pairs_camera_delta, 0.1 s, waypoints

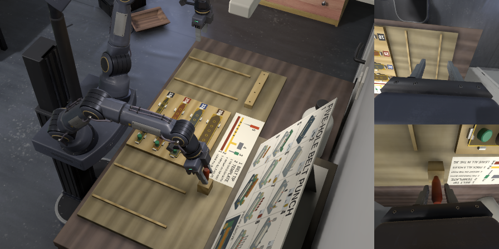R 69 183 1695, 38 70 61, 34 -72 61, 39. L 62 -391 2063, -1 65 76, 43 -69 59, 56. Base. Camera 1524, 1 -64 -77

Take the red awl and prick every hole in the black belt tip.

R: rotation rx=-0.5 ry=-0.3 rz=-0.4 grip=-23 | L: position x=+1 y=+0 z=+1 | base forward=+1 left=+1 turn_left=+0.0
